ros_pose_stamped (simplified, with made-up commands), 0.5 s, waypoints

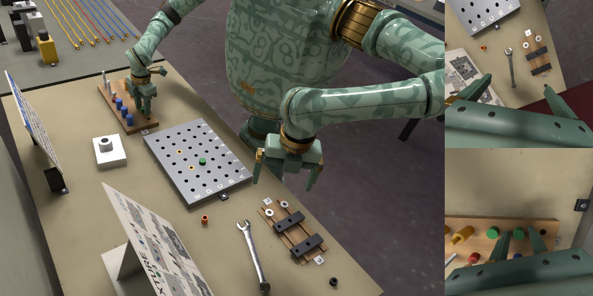R 343 -307 894, 0 -1 -100, -8 100 -1, 38. L 386 333 1106, -1 1 -100, -65 76 1, 110. Base. Camera 871 563 1681, -54 -47 -69, -72 68 10
right_pose: {position: {x: 0.3434, y: -0.3068, z: 0.8937}, orientation: {x: -0.041, y: 0.999, z: -0.004, w: 0.001}}
right_gripper: {position: 0.0384}
left_pose: {position: {x: 0.3860, y: 0.3325, z: 1.1062}, orientation: {x: 0.349, y: -0.937, z: -0.005, w: 0.004}}
left_gripper: {position: 0.1100}
base: {forward: 0.0000, left: 0.0000, turn_left: 0.000}

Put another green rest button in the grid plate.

right_pose: {position: {x: 0.3429, y: -0.3072, z: 0.8939}, orientation: {x: -0.041, y: 0.999, z: -0.004, w: 0.001}}
right_gripper: {position: 0.0104}
left_pose: {position: {x: 0.3860, y: 0.3326, z: 1.1062}, orientation: {x: 0.349, y: -0.937, z: -0.005, w: 0.004}}
